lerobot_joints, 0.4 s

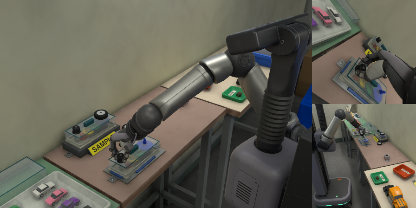R joints 147 -10 62 98 -73 -49 88, 405 203 61, 1 1 -100, 97 22 1, 15, tips 14 24 104, 20 50 105, 4 53 103, -9 37 46. Torso joints 547. Base. Camera -283 669 712, 65 -58 -49, -66 -75 1
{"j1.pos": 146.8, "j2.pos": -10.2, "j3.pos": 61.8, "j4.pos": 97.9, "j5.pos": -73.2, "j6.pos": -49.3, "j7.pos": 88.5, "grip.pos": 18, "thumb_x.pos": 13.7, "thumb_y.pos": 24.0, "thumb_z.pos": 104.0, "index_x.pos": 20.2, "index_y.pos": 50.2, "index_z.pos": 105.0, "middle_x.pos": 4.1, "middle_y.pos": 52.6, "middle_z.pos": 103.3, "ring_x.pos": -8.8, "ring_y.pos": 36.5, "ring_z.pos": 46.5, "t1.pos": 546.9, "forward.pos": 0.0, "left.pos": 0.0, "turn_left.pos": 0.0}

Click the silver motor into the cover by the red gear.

{"j1.pos": 145.8, "j2.pos": -11.8, "j3.pos": 60.3, "j4.pos": 98.7, "j5.pos": -74.3, "j6.pos": -47.6, "j7.pos": 90.5, "grip.pos": 0, "thumb_x.pos": 16.5, "thumb_y.pos": 47.6, "thumb_z.pos": 95.2, "index_x.pos": 17.7, "index_y.pos": 37.9, "index_z.pos": 100.4, "middle_x.pos": 4.4, "middle_y.pos": 41.9, "middle_z.pos": 99.7, "ring_x.pos": -9.1, "ring_y.pos": 35.7, "ring_z.pos": 47.2, "t1.pos": 545.9, "forward.pos": 0.0, "left.pos": 0.0, "turn_left.pos": 0.0}
